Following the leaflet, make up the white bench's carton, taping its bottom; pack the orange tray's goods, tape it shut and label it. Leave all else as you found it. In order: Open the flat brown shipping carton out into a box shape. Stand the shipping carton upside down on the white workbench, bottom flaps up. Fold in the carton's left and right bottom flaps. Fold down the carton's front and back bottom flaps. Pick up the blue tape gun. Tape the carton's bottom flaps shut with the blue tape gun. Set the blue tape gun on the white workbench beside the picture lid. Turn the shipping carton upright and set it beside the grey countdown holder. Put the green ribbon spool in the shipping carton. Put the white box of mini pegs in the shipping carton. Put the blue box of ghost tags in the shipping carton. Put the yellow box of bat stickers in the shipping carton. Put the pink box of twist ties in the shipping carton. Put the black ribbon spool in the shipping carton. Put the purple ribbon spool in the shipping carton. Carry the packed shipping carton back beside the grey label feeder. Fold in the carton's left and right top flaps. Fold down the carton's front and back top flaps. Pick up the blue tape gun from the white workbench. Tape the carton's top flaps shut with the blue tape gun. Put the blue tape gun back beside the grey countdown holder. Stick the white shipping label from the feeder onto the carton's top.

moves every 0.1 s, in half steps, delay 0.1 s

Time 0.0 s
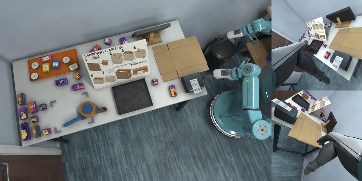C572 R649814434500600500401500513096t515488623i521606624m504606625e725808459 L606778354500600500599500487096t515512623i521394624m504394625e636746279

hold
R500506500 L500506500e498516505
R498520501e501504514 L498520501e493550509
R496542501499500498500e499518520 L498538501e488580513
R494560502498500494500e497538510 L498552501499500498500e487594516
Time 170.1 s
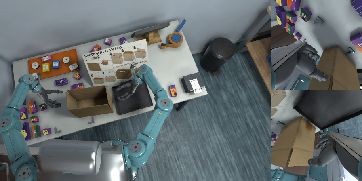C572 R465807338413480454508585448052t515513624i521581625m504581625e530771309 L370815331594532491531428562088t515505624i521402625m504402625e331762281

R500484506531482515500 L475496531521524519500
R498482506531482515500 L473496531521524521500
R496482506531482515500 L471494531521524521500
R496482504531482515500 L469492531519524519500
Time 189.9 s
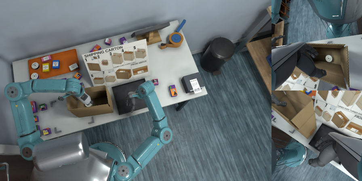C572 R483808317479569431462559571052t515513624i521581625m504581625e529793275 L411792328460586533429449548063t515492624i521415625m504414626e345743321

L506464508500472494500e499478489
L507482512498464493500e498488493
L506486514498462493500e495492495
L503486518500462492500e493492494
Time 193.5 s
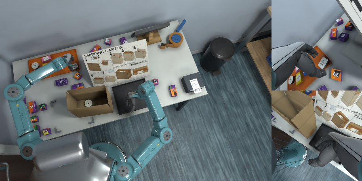C572 R483808317479569431462559571052t515513624i521581625m504581625e529793275 L380824395505600492518491402063t515492624i521414625m504414626e333757322

L477554525513466489500
L483552516514468487500
L486548506514470487500
L491530502510480492500
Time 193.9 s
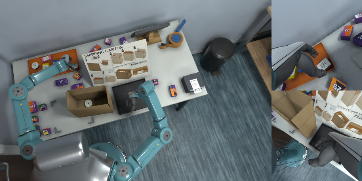C572 R483808317479569431462559571052t515513624i521581625m504581625e529793275 L376836401514599503541497409063t515492624i521414625m504414626e334763324

hold
hold
hold
L500508500t500497500i500502500m500503500
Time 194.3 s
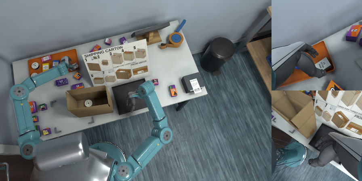C572 R483808317479569431462559571052t515513624i521581625m504581625e529793275 L375840402517598509549500413063t515492624i521414625m504414626e334765324

L500516500i500501500m500501500
L500522500t500493500i500504500m500502499e499522502
L500524500t500497500m500503500e499526502
L500522500t500496500m500502500
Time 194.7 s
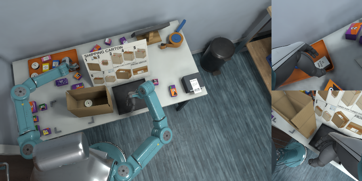C572 R483808317479569431462559571052t515513624i521581625m504581625e529793275 L375843402517598509549500413056t515488624i521417625m504416625e334767324

L499516502t500501500m500502500
L496510505t500501500
L492504512
L488502522
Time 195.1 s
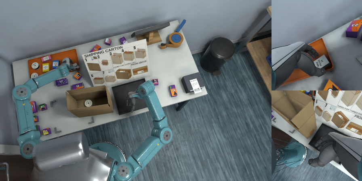C572 R483808317479569431462559571052t515513624i521581625m504581625e529793275 L374846402517598509549500413054t515487624i521418626m504418625e335770324

L486502527
L491504516
L499508502
L503508497
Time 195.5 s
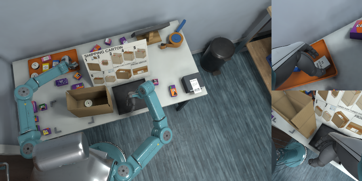C572 R483808317479569431462559571052t515513624i521581625m504581625e529793275 L372847406517598509549500413055t515488624i521418626m504418625e336772325

L503506497
L502504499
L501502498
hold
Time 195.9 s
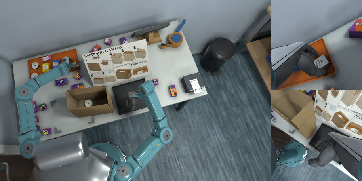C572 R483808317479569431462559571052t515513624i521581625m504581625e529793275 L373848406517598509549500413055t515488624i521418626m504418625e336772325

hold
Lt500497500i500503500m500503500
Lt500495500i500505500m500505500
Li500505500m500505500
Lt500495500i500505500m500505500
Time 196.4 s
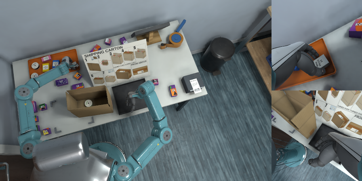C572 R483808317479569431462559571052t515513624i521581625m504581625e529793275 L373848406517598509549500413048t515485624i521422626m504422625e336772325

Lt500496500i500505500m500505500
Lt500496500i500505500m500505500
Lt500496500i500506500m500505500
Lt500496500i500506500m500505500
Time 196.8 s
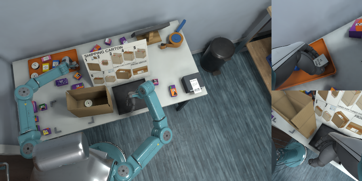C572 R483808317479569431462559571052t515513624i521581625m504581625e529793275 L372848406517598509549500413039t515481625i521427626m504427625e336772325

Lt500499500i500501500m500501500
Lt500494499i500503499
Lt500489498i500505498m500502499
Lt500487497i500507498
Lm500504499
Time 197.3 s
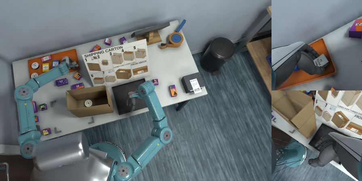C572 R483808317479569431462559571052t515513624i521581625m504581625e529793275 L372848406517598509549500413036t515480624i521429625m504428625e336772325

Lt501488498i500509499m500505499
hold
hold
hold
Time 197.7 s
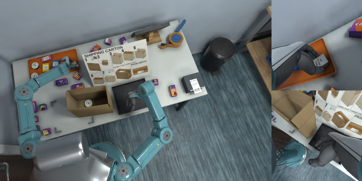C572 R483808317479569431462559571052t515513624i521581625m504581625e529793275 L372848406517598509549500413035t515479624i522430626m504429625e336772325

L500494500
L500486500
L500468500
L500454500499502502500
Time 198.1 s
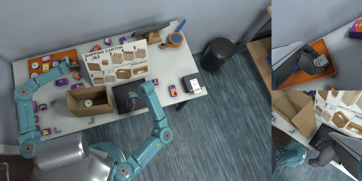C572 R483808317479569431462559571052t515513624i521581625m504581625e529793275 L372847406517598509549500413035t515480624i522430626m504429625e336772325

L498452499499514504500
L497458497500528506500e478470490
L500462494500536508500e478472490
L501462490499536510500
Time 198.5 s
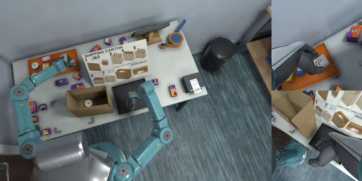C572 R483808317479569431462559571052t515513624i521581625m504581625e529793275 L372838405515599508540501408035t515480624i522430626m504429625e333767323

L506460485499536510500
L510458480499536510500
L515456477499536510500
L517458476499536510500
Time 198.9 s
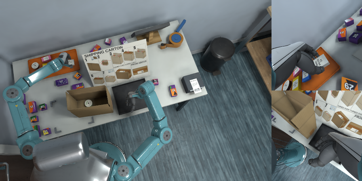C572 R483808317479569431462559571052t515513624i521581625m504581625e529793275 L373829402509600504514503401035t515480624i522430626m504429625e328762321

L520456472499536510500t502487498i499508498
L523456469499536510500
L527456464499534510500e491472489
L527456462499534512500
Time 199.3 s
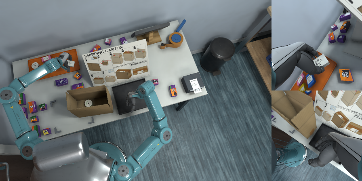C572 R483808317479569431462559571052t515513624i521581625m504581625e529793275 L377820396502600503487503401035t516480624i521430626m504429625e324758318

L530454460499536512500
L532454459499536512500
L535456456499534512500
L537456454497534512500
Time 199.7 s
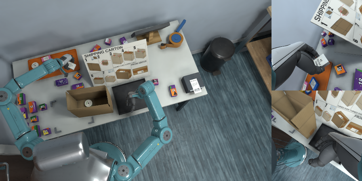C572 R483808317479569431462559571052t515513624i521581625m504581625e529793275 L383810388494600503461500408035t516480624i521430626m504429625e323752316

L538458452497534512500
L538456450499536512500
L539458448498536514500e514468495
L541458449496534514500
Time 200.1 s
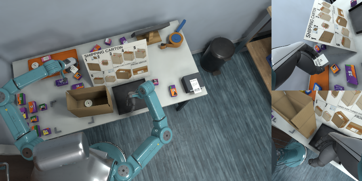C572 R483808317479569431462559571052t515513624i521581625m504581625e529794275 L391801378486599505439495421035t516480624i521430626m504429625e323748315

L541460449496534514500
L541462449497534512500
L543464448497534512500
L543466448496534514500
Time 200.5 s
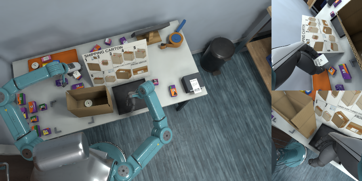C572 R483808317479569431462559571052t515513624i521581625m504581625e529793275 L399792367477597508422487439035t516480624i521430626m504429625e328742314

L543468448496534514500
L541470449496534514500
L539472448496534514500e535476501
L540474451496534514500e539474500
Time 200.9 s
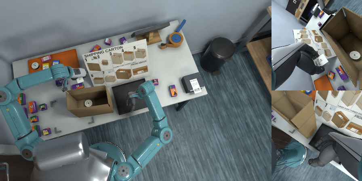C572 R483808317479569431462559571052t515513624i521581625m504581625e529793275 L408785356470595512411477461035t516480624i521430626m504429625e334738315

L540476453495534511500
L537480454494534513500
L535486456494534513500
L534488458494534513500
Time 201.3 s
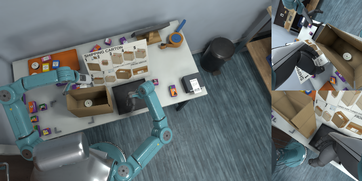C572 R483808317479569431462559571052t515513624i521581625m504581625e529793275 L416780346465592518407467485035t516480624i521430626m504429625e342733316

L531490461494534513500
L530494465494534513500
L527500468494534513500e541496503
L524504471494534513500e539494500
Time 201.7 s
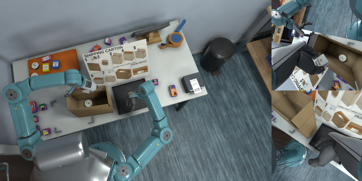C572 R483808317479569431462559571052t515513624i521581625m504581625e529793275 L423778338461589524410458510035t516480624i521430626m504429625e351732317

L521508477494534513500
L516512480492534512500
L512518485492534512500t500488498
L509520488493532511500
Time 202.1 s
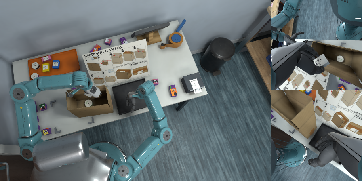C572 R483808317479569431462559571052t515513624i521581625m504581625e529793275 L428779332460587530420451534035t516480624i521430626m504429625e360732318

L506512493496520507500
hold
hold
L500542500
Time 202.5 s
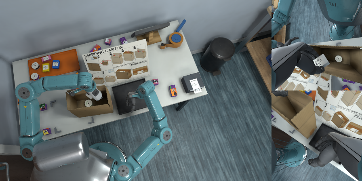C572 R483808317479569431462559571052t515513624i521581625m504581625e529793275 L429782331460585533429448548035t515480624i521430626m504429625e364735319

L500584500e494528515
L499600502
L500598500
L500598500
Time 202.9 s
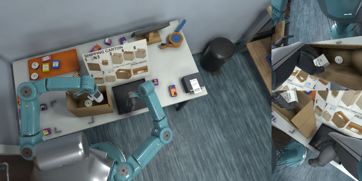C572 R483808318479569431462559571052t515513624i521581625m504581625e529793275 L429795331460585533429448547035t515480624i521430626m504429625e363740322

L499598502e502540517
L499598504e506542514
L498598506e506548514
L499598510e509550513
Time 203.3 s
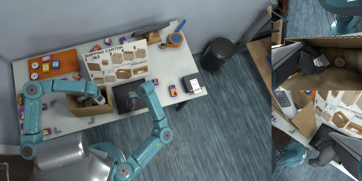C572 R483808317479569431462559571052t515513624i521581625m504581625e529794275 L429817331460585533429448547035t515480624i521430626m504429625e364749326

L499594510e508548510
L498580506e508544508
L499562502e509530505
L500540500e508518502
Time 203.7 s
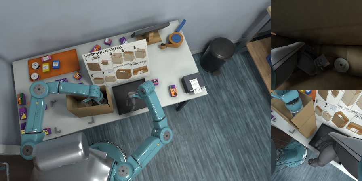C572 R483809317479569431462559571052t515513624i521581625m504581625e529793275 L429836333460585533429448547035t515480624i521430626m504429625e365759328

L500524500e506514502
L500510500
L500504500
hold
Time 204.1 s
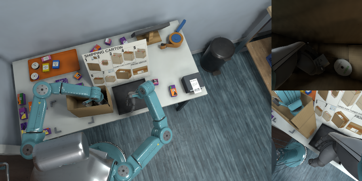C572 R483808317479569431462559571052t515513624i521581625m504581625e529793275 L429842333460585533429448547035t515480624i521430626m504429625e366762328

hold
L500498500t500491499i500506499m501503499
Lt500497500i500502500m500501500
L500496500t500501500i500499500m500499500
L500492500t500501500i500499500m500498500
L500478500t500502500i500498500m500498500
